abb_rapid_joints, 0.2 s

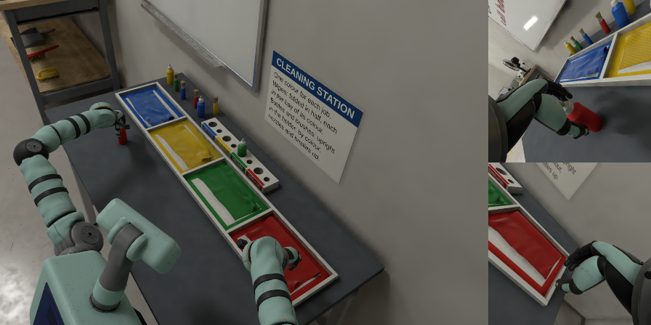R joints 169 74 -120 117 -109 73 -126, 578 -145 152, 4 3 -100, 100 -1 4, 27, tips 13 19 104, 18 59 105, 3 59 105. L joints 78 126 -71 84 97 -50 63, 494 730 70, 10 14 -98, -58 -79 -17, 57, tips 13 -4 105, 18 -74 105, 3 -74 105. Torso joints 42. Base. Camera 108 -506 1066, 47 56 -68, 80 -59 7
T_ROB_R: MoveAbsJ [169.2,73.5,-120.1,117.0,-108.9,73.3,-125.6], vmax, fine, tool0;
T_ROB_R: g_MoveTo 27.1;
T_ROB_R: Set_thumb [12.6,19.3,104.2];
T_ROB_R: Set_index [17.9,58.6,104.9];
T_ROB_R: Set_middle [3.4,59.2,105.0];
T_ROB_L: MoveAbsJ [77.5,126.4,-71.0,83.6,97.1,-50.4,63.5], vmax, fine, tool0;
T_ROB_L: g_MoveTo 56.7;
T_ROB_L: Set_thumb [12.6,-4.3,104.6];
T_ROB_L: Set_index [17.7,-73.6,105.1];
T_ROB_L: Set_middle [3.0,-73.7,105.1];
Set_torso [41.9];
Set_base [0.0,0.0,0.0];

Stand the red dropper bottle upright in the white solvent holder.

T_ROB_R: g_MoveTo 27.0;
T_ROB_R: Set_index [18.0,58.7,104.8];
T_ROB_L: MoveAbsJ [76.6,126.1,-72.2,84.3,95.6,-48.1,64.7], vmax, fine, tool0;
T_ROB_L: g_MoveTo 56.6;
T_ROB_L: Set_thumb [12.6,-4.2,104.6];
T_ROB_L: Set_index [17.6,-73.5,105.0];
T_ROB_L: Set_middle [3.0,-73.8,105.1];
Set_base [-0.1,-0.1,0.0];
